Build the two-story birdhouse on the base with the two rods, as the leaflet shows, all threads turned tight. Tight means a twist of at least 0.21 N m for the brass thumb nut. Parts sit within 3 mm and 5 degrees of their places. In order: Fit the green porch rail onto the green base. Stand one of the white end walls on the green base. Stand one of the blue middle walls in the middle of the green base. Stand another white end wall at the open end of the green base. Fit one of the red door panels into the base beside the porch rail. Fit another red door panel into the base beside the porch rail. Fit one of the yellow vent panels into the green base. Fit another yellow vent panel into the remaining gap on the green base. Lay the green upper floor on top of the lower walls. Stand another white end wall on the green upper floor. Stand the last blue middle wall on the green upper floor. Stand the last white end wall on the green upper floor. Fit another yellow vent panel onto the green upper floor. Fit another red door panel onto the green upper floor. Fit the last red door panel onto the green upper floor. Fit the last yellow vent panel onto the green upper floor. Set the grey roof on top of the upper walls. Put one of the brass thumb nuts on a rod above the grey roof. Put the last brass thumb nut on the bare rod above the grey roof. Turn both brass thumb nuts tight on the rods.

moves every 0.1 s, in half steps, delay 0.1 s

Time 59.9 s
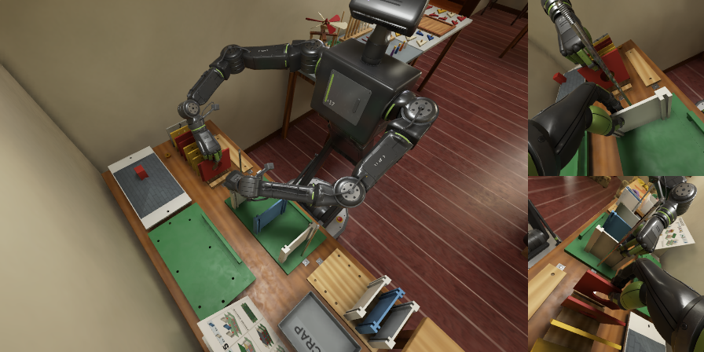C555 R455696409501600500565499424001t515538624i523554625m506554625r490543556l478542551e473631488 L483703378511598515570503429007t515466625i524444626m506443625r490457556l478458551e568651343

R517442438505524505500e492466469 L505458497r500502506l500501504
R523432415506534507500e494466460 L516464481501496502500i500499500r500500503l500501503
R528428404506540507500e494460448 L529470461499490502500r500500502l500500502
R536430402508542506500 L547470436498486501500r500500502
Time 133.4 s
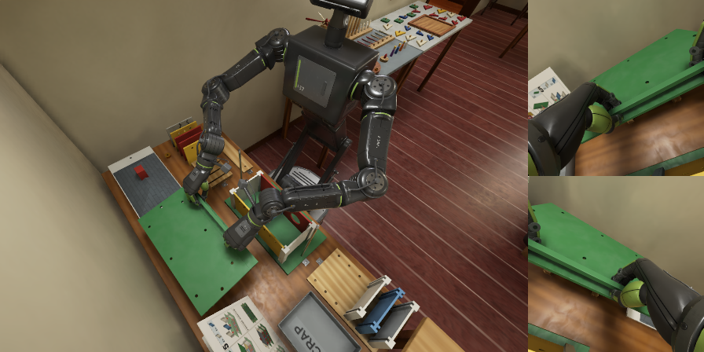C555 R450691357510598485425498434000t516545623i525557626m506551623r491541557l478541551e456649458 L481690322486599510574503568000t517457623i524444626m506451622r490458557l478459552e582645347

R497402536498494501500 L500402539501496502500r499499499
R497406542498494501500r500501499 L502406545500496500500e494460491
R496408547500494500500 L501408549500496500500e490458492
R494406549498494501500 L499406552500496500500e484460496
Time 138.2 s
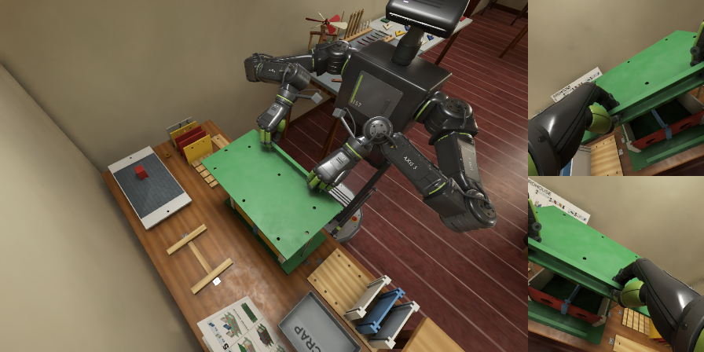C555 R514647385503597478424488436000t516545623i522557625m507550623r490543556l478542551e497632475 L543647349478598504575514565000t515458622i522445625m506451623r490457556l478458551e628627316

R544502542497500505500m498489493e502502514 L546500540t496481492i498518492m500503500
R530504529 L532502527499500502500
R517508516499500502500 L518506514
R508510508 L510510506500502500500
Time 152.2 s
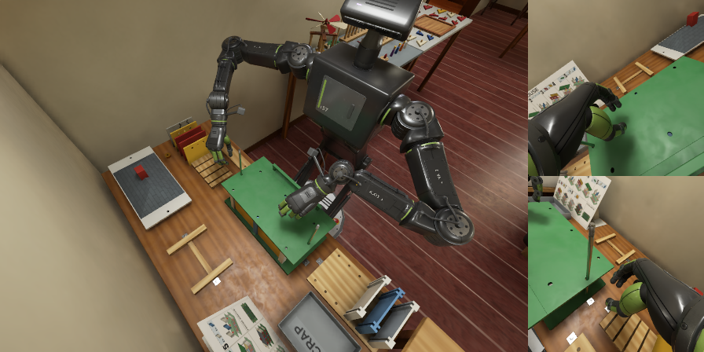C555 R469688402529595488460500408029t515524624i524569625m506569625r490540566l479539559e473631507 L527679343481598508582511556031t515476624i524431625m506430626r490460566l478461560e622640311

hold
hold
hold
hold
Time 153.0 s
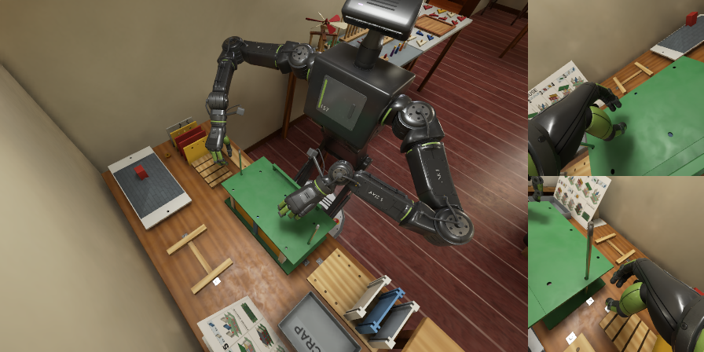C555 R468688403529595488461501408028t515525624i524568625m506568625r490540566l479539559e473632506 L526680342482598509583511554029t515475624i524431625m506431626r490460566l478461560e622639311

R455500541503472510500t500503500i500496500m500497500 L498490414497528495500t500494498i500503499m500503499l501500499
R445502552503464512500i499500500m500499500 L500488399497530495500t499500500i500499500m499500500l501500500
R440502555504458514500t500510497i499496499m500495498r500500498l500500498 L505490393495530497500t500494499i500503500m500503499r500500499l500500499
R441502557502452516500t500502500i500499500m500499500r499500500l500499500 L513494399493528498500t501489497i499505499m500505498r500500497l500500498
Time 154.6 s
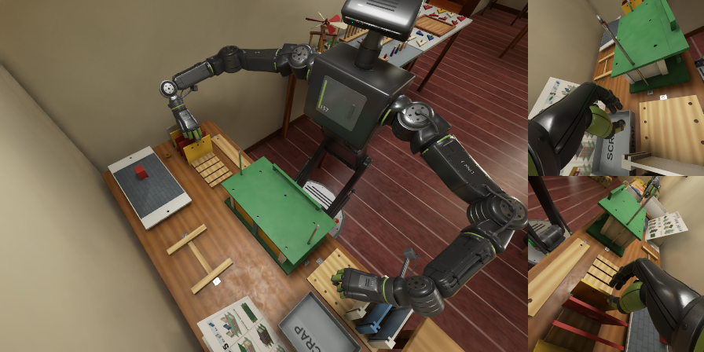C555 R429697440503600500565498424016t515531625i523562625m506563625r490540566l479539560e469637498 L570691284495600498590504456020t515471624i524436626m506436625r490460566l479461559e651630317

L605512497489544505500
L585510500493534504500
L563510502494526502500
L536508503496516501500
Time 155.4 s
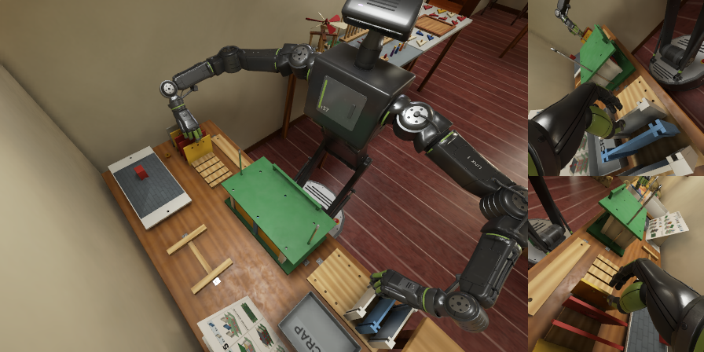C555 R429697440502600500565499424016t515531625i523562625m506563625r490540566l479539560e469637498 L597696283489599493565502424020t515471624i524436626m506436625r490460566l479461559e660628321

hold
hold
L501498502
R501498502
R499498502 L499498502
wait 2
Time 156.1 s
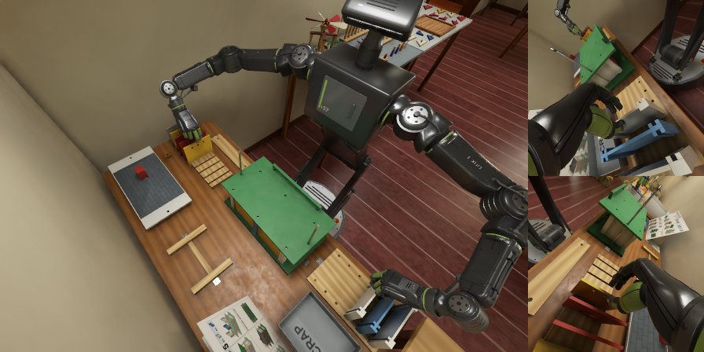C555 R429697440502600500565499424016t515531625i523562625m506563625r490540566l479539560e469637498 L597696283489599493565502424020t515471624i524436626m506436625r490460566l479461559e660628321

hold
L501514502
L501530502
L501542502
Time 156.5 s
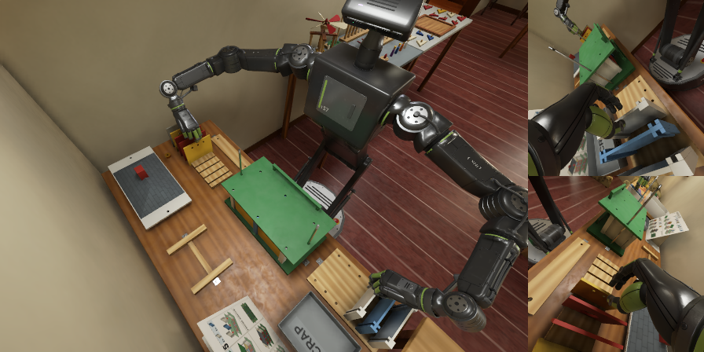C555 R429697440502600500565498424016t515531625i523562625m506563625r490540566l479539560e469637498 L597698283489599492565501424020t515471624i524436626m506436625r490460566l479461559e659628321

L501544502
L501530502
L502514501
hold
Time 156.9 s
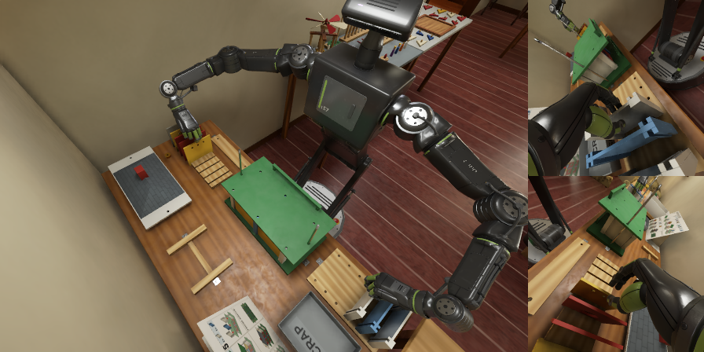C555 R429697440502600500565499424016t515531625i523562625m506563625r490540566l479539560e469637498 L597706283489599493565502424020t515471624i524436626m506436625r490460566l479461559e657631320

hold
hold
Lt500495500i500506499m500504500
hold
Lt500495500i500506500m500504500
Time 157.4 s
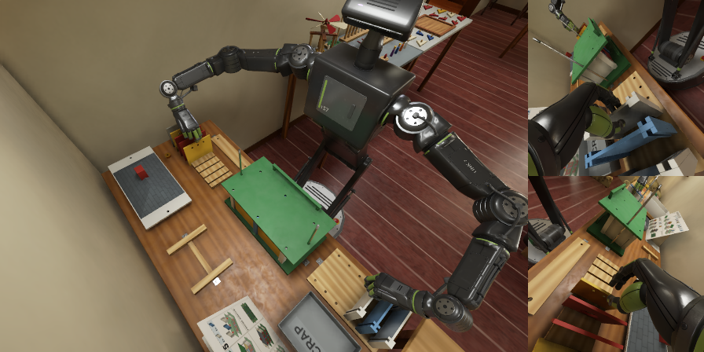C555 R429697440502600500565499424016t515531625i523562625m506563625r490540566l479539560e469637498 L597706283489599493565501424015t515468624i524439625m506438625r490460566l479461559e657632320

Lt500496500i500504500m500504500
Lt500496500i500504500m500504500
Lt500496500i500505500m500505500
Lt500496500i500505500m500505500
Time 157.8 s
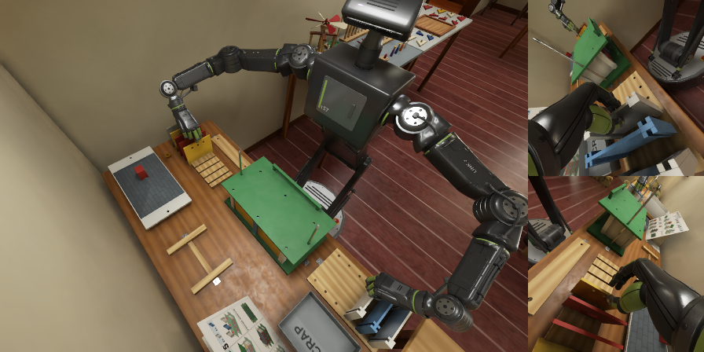C555 R429697440502600500565499424016t515531625i523562625m506563625r490540566l479539560e469637498 L597706283489599493565501424005t515464624i524444625m506443625r490460566l479461559e657631320

Lt500501500i500499500m500505500
Lt500496499i499502499m500501500
Lt501490496i498504498m500502498r500500499l500500499
Lt501485495i498507498m499504497r500500497l501500497
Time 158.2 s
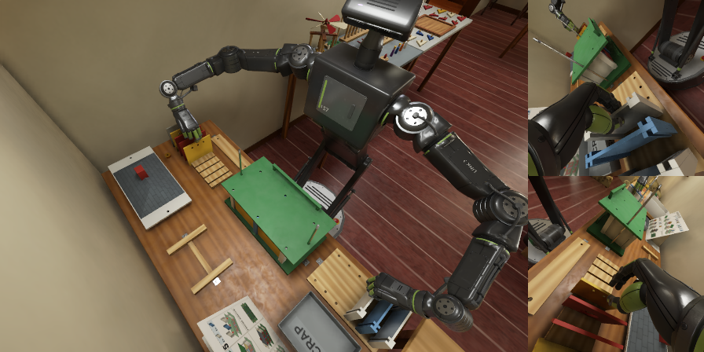C555 R429697440502600500565499424016t515531625i523562625m506563625r490540566l479539560e469637498 L597706283489599493565501424003t515464625i524445625m506445626r490460566l479461559e657631320

Lt501485495i498508498m499505497
Li499508497r500500497l501499497
Lm500506497r500500497l501499497
L501498502
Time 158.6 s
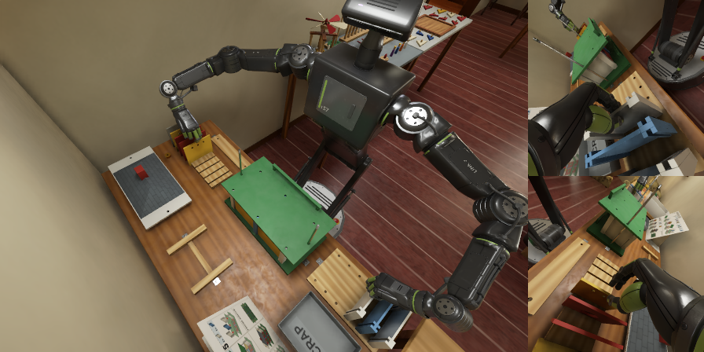C555 R429697440502600500565499424016t515531625i523562625m506563625r490540566l479539560e469637498 L597706283489599493565501424001t515462624i524446626m506445625r490460562l479461556e657631320

Lr500500497l500500498
hold
L501490502r500499497l500500498
L501474502
L501462502
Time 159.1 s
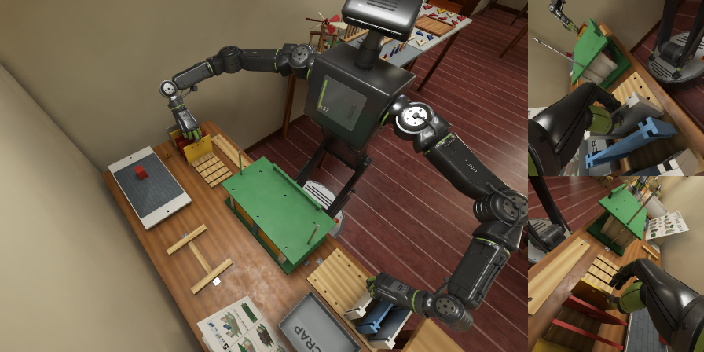C555 R429697440502600500565499424016t515531625i523562625m506563625r490540566l479539560e469637498 L597705283489599493565502424001t515462624i524446625m506445625r490460558l479460552e657631321

L501460502r500499499l500499499
L486460504
L466458505
L438450508t502486495r499499499l500499499
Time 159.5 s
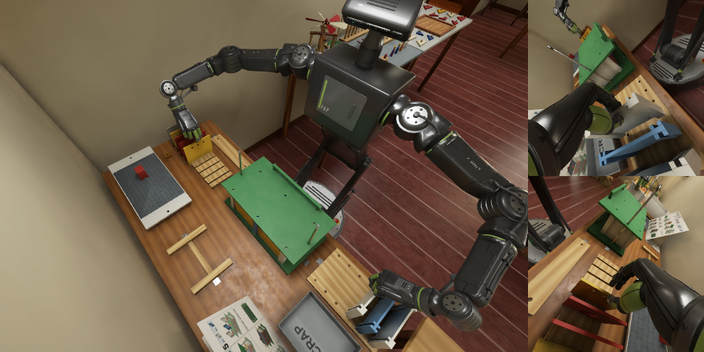C555 R429697440502600500565499424016t515531625i523562625m506563625r490540566l479539560e469637498 L595697283489599492565501424001t515462624i524446625m506445625r490459557l479459551e659629321

L412442513
L396436515e452502475
L395436517e440496470
L394438520
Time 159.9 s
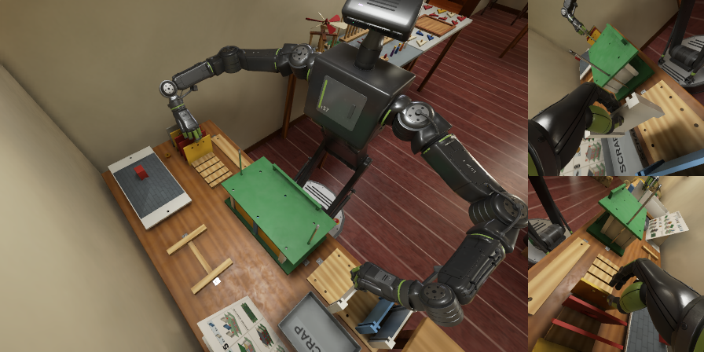C555 R429697440502600500565499424016t515531625i523562625m506563625r490540566l479539560e469637498 L575685286489599492565501424001t515462624i524446625m506445625r490458556l478458551e651630317

L394442522
L395442526
L395444532
L399450541
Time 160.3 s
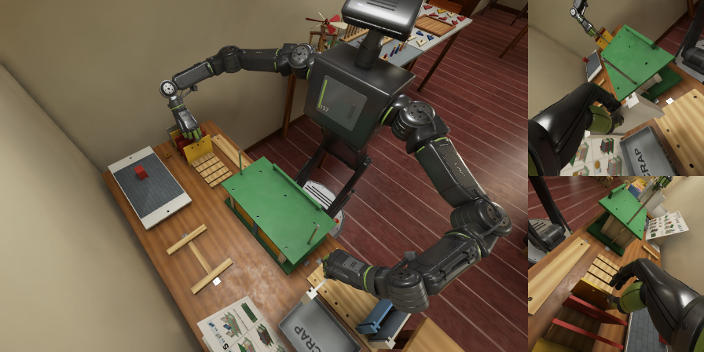C555 R429697440502600500565499424016t515531625i523562625m506563625r490540566l479539560e469637498 L554674290489599493565501424001t515462624i524446625m506445625r490458556l478458551e636629311

L406456552
L413462564e440486493
L424466574
L445470574
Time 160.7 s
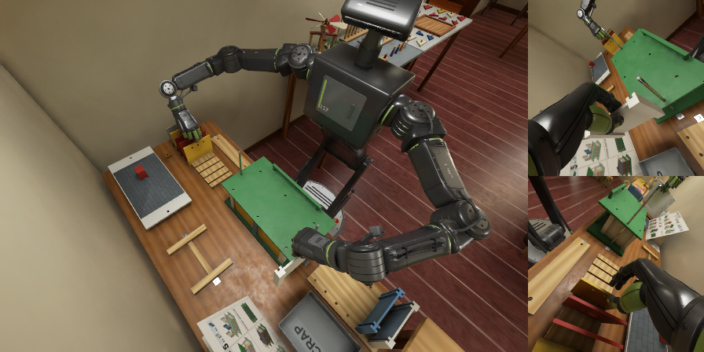C555 R429697440502600500565498424016t515531625i523562625m506563625r490540566l479539560e469637498 L531663303490599492565501424001t515462624i524446625m506445625r490458556l478458551e621628309

L473476569
L505486565500498500500
L536494565
L558502561
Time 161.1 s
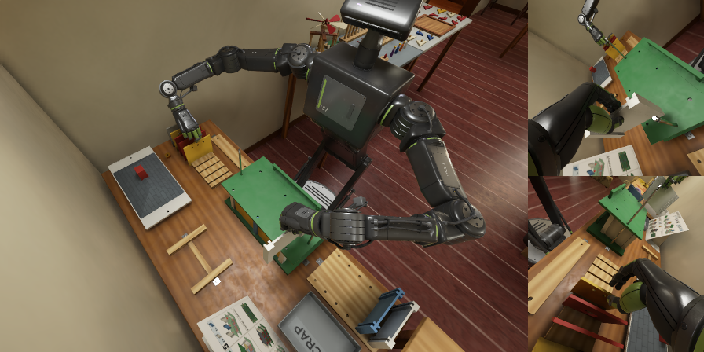C555 R428698440502600500565498424016t515531625i523562625m506563625r490540566l479539560e469637498 L525660316490599492566501425001t515462624i524446625m506445625r490458556l478458551e617626309

L568508553e564496506
Re499496498 L560512540
L544512528
L527510516
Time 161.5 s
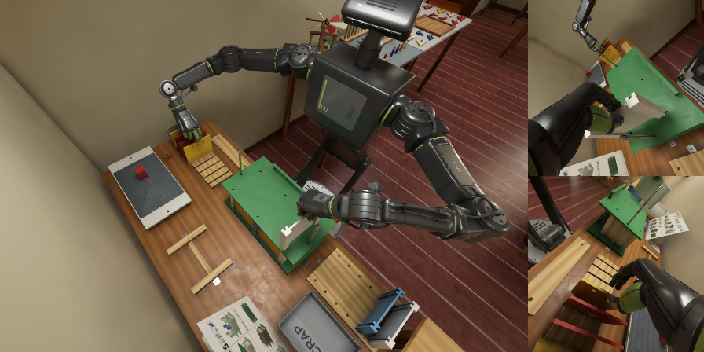C555 R429697440502600500565498424016t515531625i523562625m506563625r490540566l479539560e469636498 L538661328489599491566501425001t515462624i524446625m506445625r490458556l478458551e630626310

L514508507
hold
L504500501
hold
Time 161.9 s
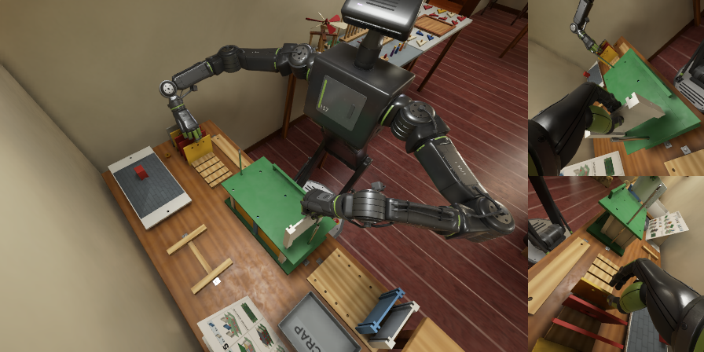C555 R429697440502600500565498424016t515531625i523562625m506563625r490540566l479539560e469636498 L541663330489599492566501425001t515462624i524446625m506445625r490458556l478458551e634626311

hold
L502498501
hold
hold
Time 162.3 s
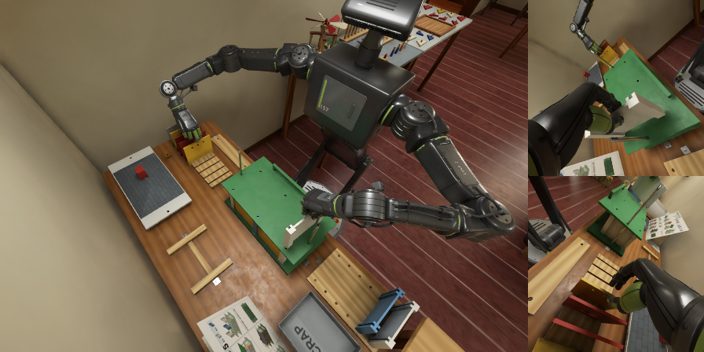C555 R429697440502600500565498424016t515531625i523562625m506563625r490540566l479539560e469636498 L541664330490599492566501425001t515462624i524446625m506445625r490458556l478458551e634626311

hold
Lt503487495r500499500
L504498499
hold
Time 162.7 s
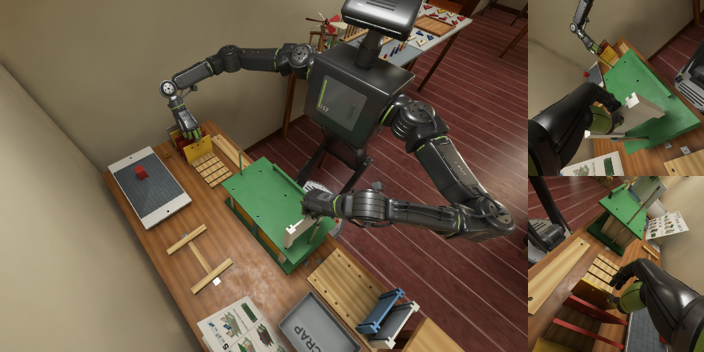C555 R429697440502600500565498424016t515531625i523562625m506563625r490540566l479539560e469636498 L541664330490599492566501425001t515462624i524446625m506445625r490457556l478458551e634626311

hold
hold
L504506499499498504500
L506512498498496507500
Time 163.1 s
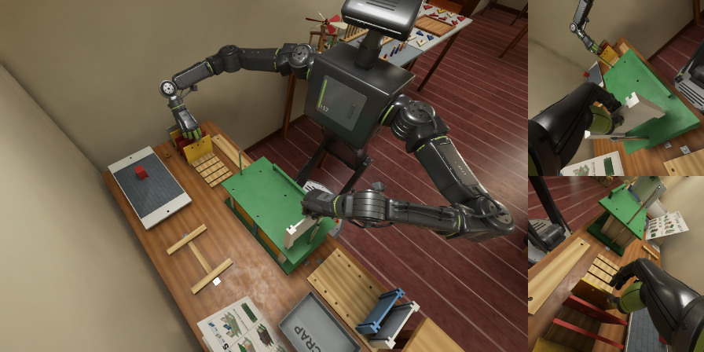C555 R429697440502600500565498424016t515531625i523562625m506563625r490540566l479539560e469636498 L541664330489599492566501425001t516462624i524446625m506445625r490457556l478458551e634626311

L506512498498496507500
L506508498499496504500
L504504499
L502502499501498502500
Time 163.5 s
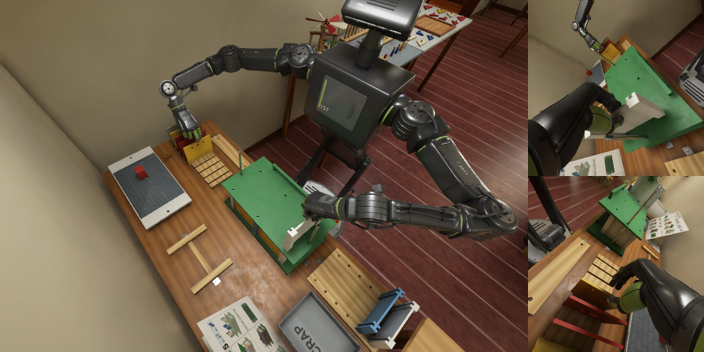C555 R429697440502600500565498424016t515531625i523562625m506563625r490540566l479539560e469636498 L542666329486599491568503427001t516462624i524446625m506445625r490457556l478458551e638627312

hold
hold
hold
hold
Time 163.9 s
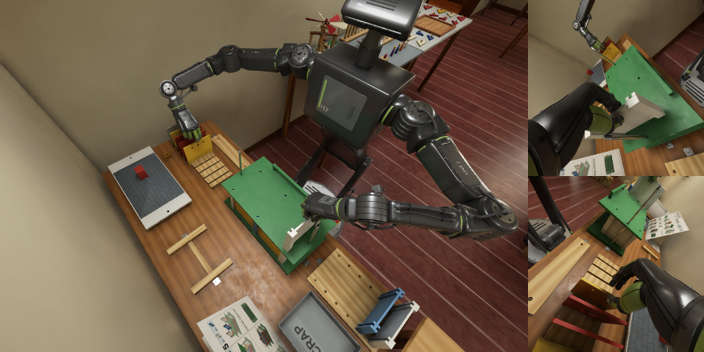C555 R429697440502600500565498424016t515531625i523562625m506563625r490540566l479539560e469636498 L542667329485598491569504427001t516462624i524446625m506445625r490457556l478458551e638627312

hold
L502498501
L501500504501502502500
L501502504
L502502501
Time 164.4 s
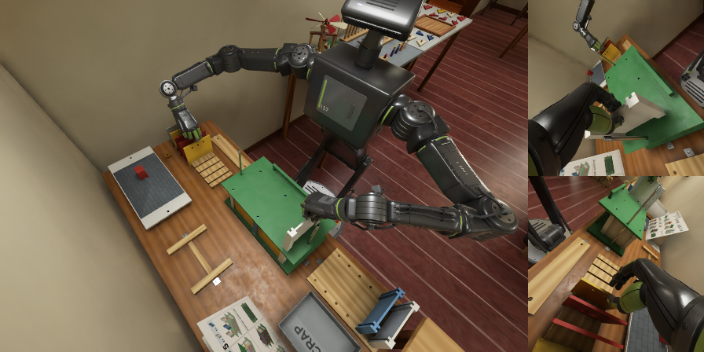C555 R429697440502600500565498424016t515531625i523562625m506563625r490540566l479539560e469636498 L542667329484598491568504427001t516462624i524446625m506445625r490457556l478458551e638628312

L504504501
L504506501
L502508499
L502508499
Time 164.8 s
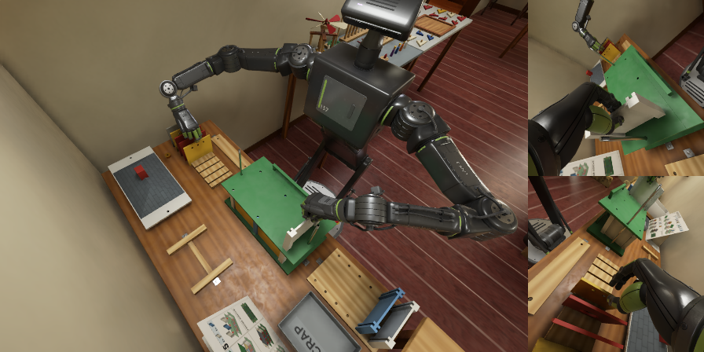C555 R429697440502600500565498424016t515531625i523562625m506563625r490540566l479539560e469636498 L542669330484598491568504427001t516462624i524446625m506445625r490457556l478458551e638628312

hold
L502500501
hold
hold
hold
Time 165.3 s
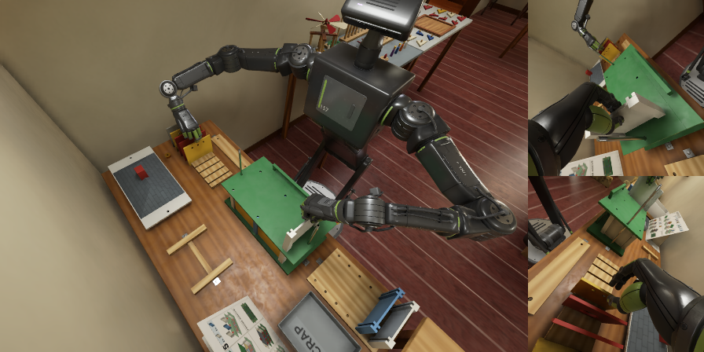C555 R429697440502600500565498424016t515531625i523562625m506563625r490540566l479539560e469636498 L542670330484598491568504427001t516462624i524446625m506445625r490457556l478458551e638629312

Lt501493498i499504498m500503498
Lt499500500i500501500m500501500
L502496499t500502500i500498500m500498500
L502492499t500504500i500496500m500496500
L502480501t500508500i501489500m500491500r500501502l500501501
L504468501t500507500i500491500r500500504l501502505
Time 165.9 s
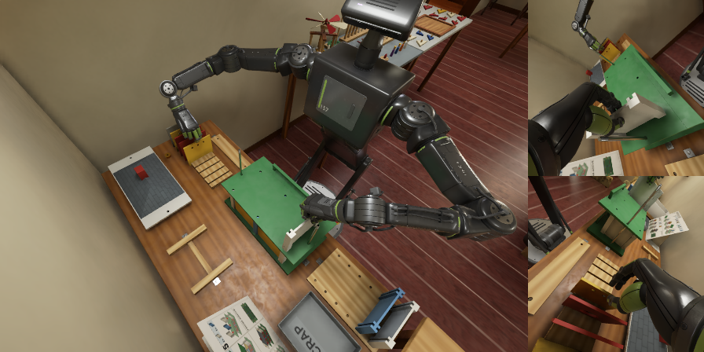C555 R429697440502600500565498424016t515531625i523562625m506563625r490540566l479539560e469636498 L542669329484598491568504427008t515466624i524443625m507442625r490457556l478459551e638628312

L504462501t500504500i499494500r500501504l500501504
L504462499i499499500r500503504l501502504
L511470495r500502504l500501504
L524480488r500502504l501500504
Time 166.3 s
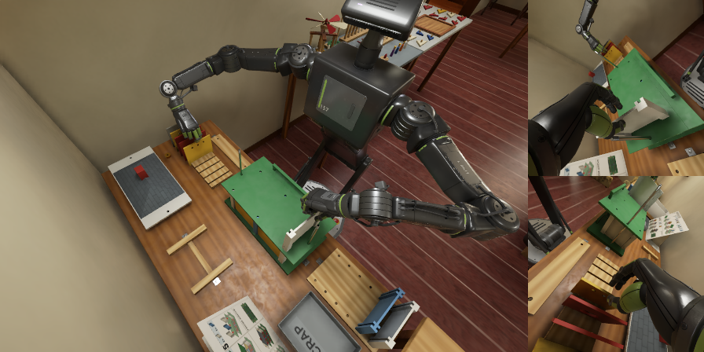C555 R429697440502600500565498424016t515531625i523562625m506563625r490540566l479539560e469636498 L542661329484598491568504427020t515471624i524436625m507435625r490460561l478461556e638626312

L551488472r500500502
L575496453502502499500r500500502
L582504441l500500501
L576510435501502498500
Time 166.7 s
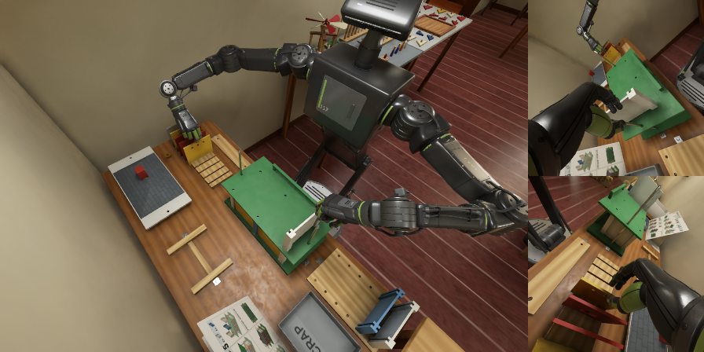C555 R429697440502600500565498424016t515531625i523562625m506563625r490540566l479539560e469636498 L554660322484598492567505426020t515471624i524436625m507435625r490460565l479461559e647625315

L566522423r500500501
L558534412499502498500
L556538407499502496500
L558540406
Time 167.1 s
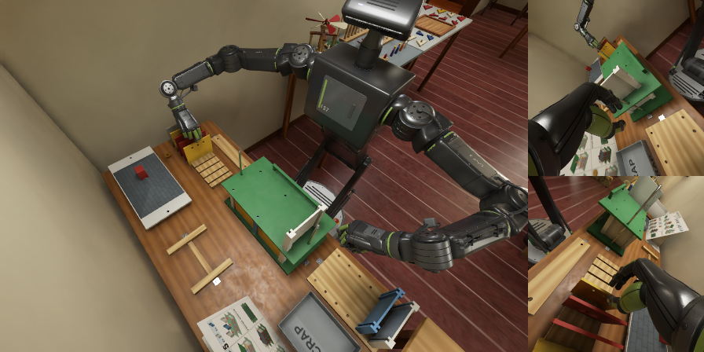C555 R429697440502600500565498424016t515531625i523562625m506563625r490540566l479539560e469636497 L566664307485599493567505426020t515471624i524436625m507435625r490460566l478461559e655624319

L563542409e500500500
L568544414498500499500
L570546420
L572554427497500497500
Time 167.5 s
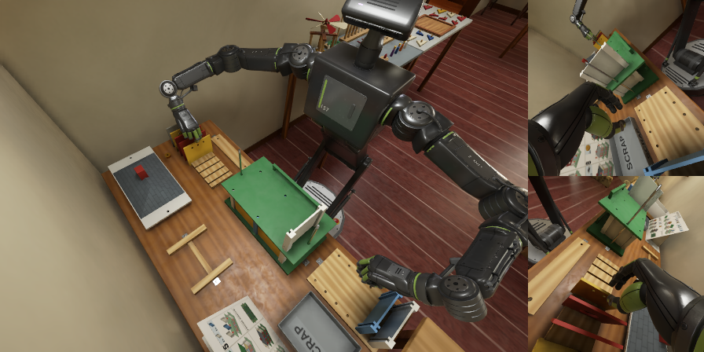C555 R429697440502600500565499424016t515531625i523562625m506563625r490540566l479539560e469636498 L582675284487599493566503425020t515471624i524436625m507435625r490460566l479461560e655625319

L572558442499502496500
L571560454499502496500
L558554468
L544544480498502499500
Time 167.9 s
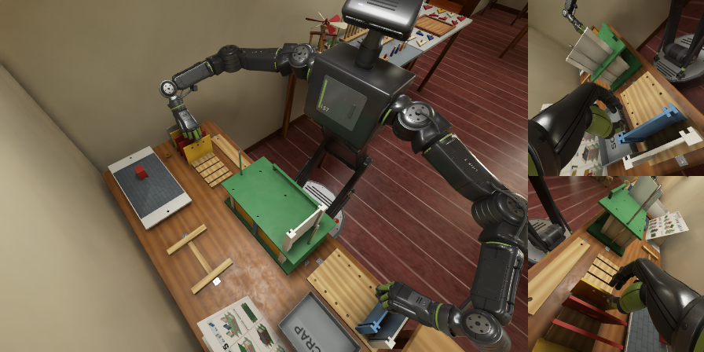C555 R429697440502600500565499424016t515531625i523562625m506563625r490540566l479539560e469636498 L597688272489599493566502425020t515471624i524436625m507435625r490460566l479461560e653629318

L529530490
L514518496499500498500
L504510501
L502504501
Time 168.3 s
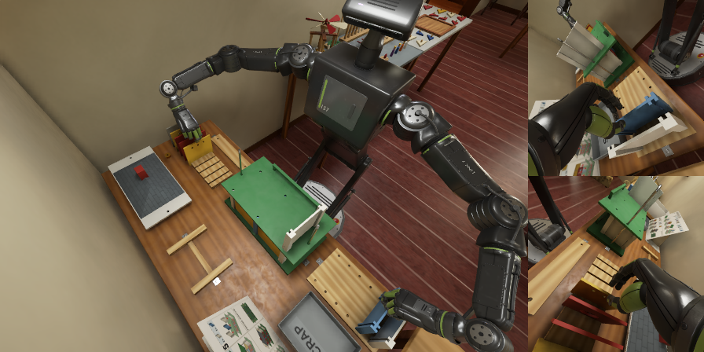C555 R429697440502600500565499424016t515531625i523562625m506563625r490540566l479539560e469636498 L602695270489599492565501424020t515471624i524436625m507435625r490460566l479461560e651631317

hold
hold
L501498502
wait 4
L499496502
hold
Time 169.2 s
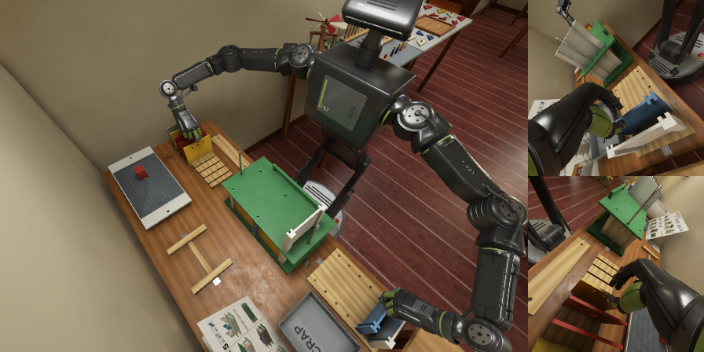C555 R429697440502600500565499424016t515531625i523562625m506563625r490540566l479539560e469636498 L602695270490599492565501424020t515471624i524436625m507435625r490460566l479461560e651631317

L501498502
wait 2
L501506504
L501518504
L501528504
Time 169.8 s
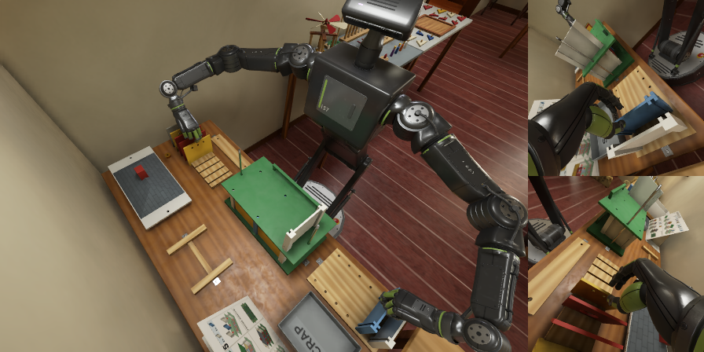C555 R429697440502600500565499424016t515531625i523562625m506563625r490540566l479539560e469636498 L602696270490599492565501424020t515471624i524436625m507435625r490460566l479461560e651631317

L501534504
L499534502
L501532502
L501520502
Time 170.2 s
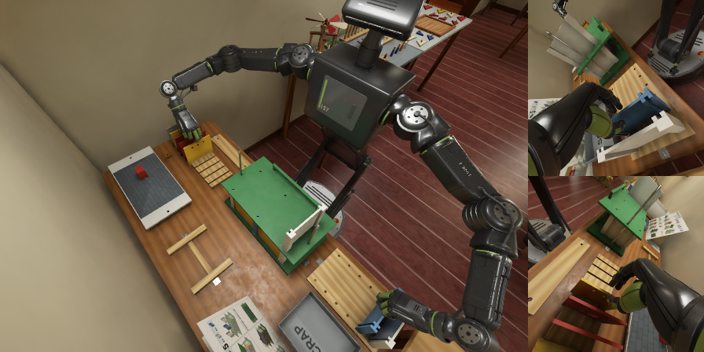C555 R429697440502600500565499424016t515531625i523562625m506563625r490540566l479539560e469636498 L602703270490599492565501424020t515471624i524436625m507435625r490460566l479461560e649634317

L501508502
hold
hold
Lt500495500i500505500m500505500
hold
